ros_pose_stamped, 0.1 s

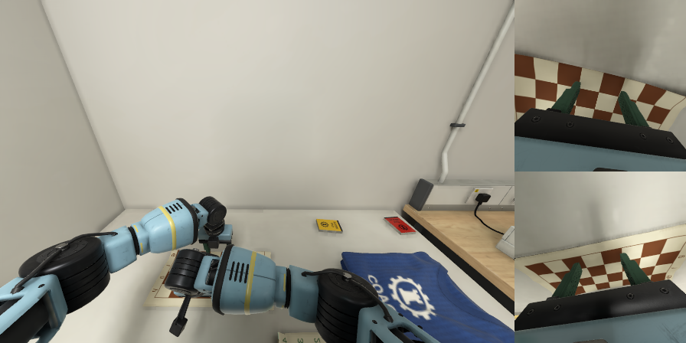R 458 145 898, 33 -1 -94, 0 100 -1, 71. L 610 146 892, 11 1 -99, -1 -100 -1, 70. Base. Head 0 25. Camera 148 0 1440, 91 0 -42, 0 -100 0
right_pose: {position: {x: 0.4575, y: 0.1454, z: 0.8979}, orientation: {x: -0.001, y: 0.985, z: -0.005, w: 0.170}}
right_gripper: {position: 0.0707}
left_pose: {position: {x: 0.6097, y: 0.1459, z: 0.8923}, orientation: {x: -0.999, y: 0.007, z: -0.054, w: 0.005}}
left_gripper: {position: 0.0698}
base: {forward: 0.0000, left: 0.0000, turn_left: 0.000}
head: {pan: 0.001, tilt: 0.437}

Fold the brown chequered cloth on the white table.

right_pose: {position: {x: 0.4591, y: 0.1455, z: 0.8939}, orientation: {x: -0.001, y: 0.985, z: -0.005, w: 0.171}}
left_pose: {position: {x: 0.6093, y: 0.1464, z: 0.8886}, orientation: {x: -0.998, y: 0.011, z: -0.055, w: 0.005}}
base: {forward: -0.0002, left: -0.0002, turn_left: 0.000}
head: {pan: 0.000, tilt: 0.440}
